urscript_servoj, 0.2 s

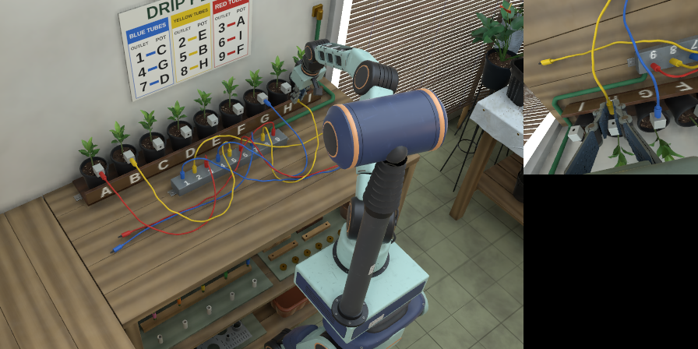R joints 42 54 28 68 -25 42 -14, 685 -300 136, 35 -7 -93, -1 100 -8, 13. Torso joints 368. Base. Camera -536 780 1486, 54 -41 -73, -58 -82 4
servoj([0.7319, 0.9487, 0.4923, 1.1942, -0.4407, 0.7375, -0.2431])
rq_move(232)
set_torso([0.368])
set_base([0.000, 0.000, 0.0000])

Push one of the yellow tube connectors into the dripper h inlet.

servoj([0.7164, 0.9612, 0.4848, 1.1699, -0.4434, 0.7378, -0.2354])
rq_move(244)
set_base([0.000, 0.000, -0.0003])
